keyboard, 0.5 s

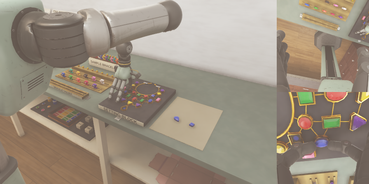R -77 555 900, -3 100 -5, -55 -6 -83, 19, tips 0 -21 129, 23 89 140, 0 16 131, -23 89 140. L -375 94 1039, 0 100 0, 94 0 -33, 126, tips 0 76 145, 23 -74 147, 0 -74 147, -23 -74 147. Base. Camera 589, -1 53 85, 100 1 0

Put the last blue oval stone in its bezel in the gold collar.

R> z7 thumb 0 -4 1 index 0 5 -4 middle 0 6 1 ring 0 7 -5
